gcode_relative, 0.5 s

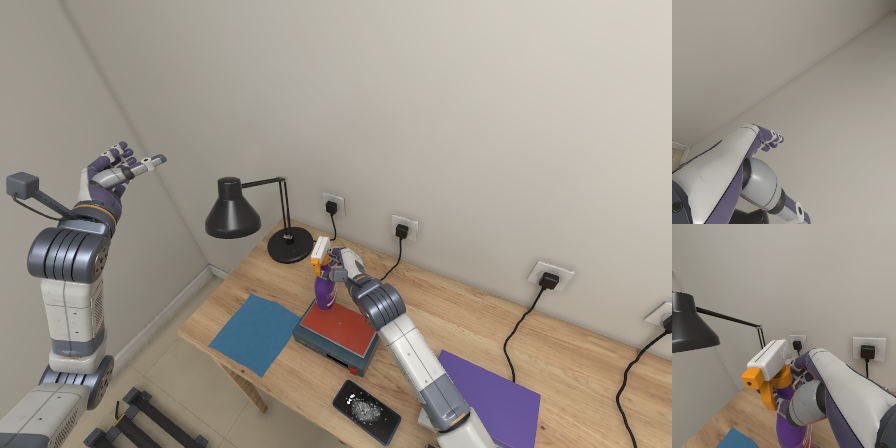R 624 -18 1135, 19 79 -58, 98 -11 17, 23, tips 15 38 123, 21 78 128, 5 73 126, -13 75 121, -28 80 109. L 596 281 1468, 93 -37 7, -37 -92 9, 96, tips 15 12 123, 21 -106 124, 4 -106 125, -13 -107 122, -28 -104 102. Camera 163 -175 1774, 68 16 -71, 17 -98 -7

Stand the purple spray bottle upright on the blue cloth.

T1 G91 G1 X-33.4 Y111.5 Z-3.2 A0.3 B0.0 C10.3 S5.7
T1 M100 (thumb) 1.2 11.0 -4.0
T1 M100 (index) -0.4 -7.3 -3.4
T1 M100 (middle) 0.0 -10.4 -2.7
T1 M100 (ring) 0.2 -7.8 -1.1
T1 M100 (little) 0.0 -10.3 0.0
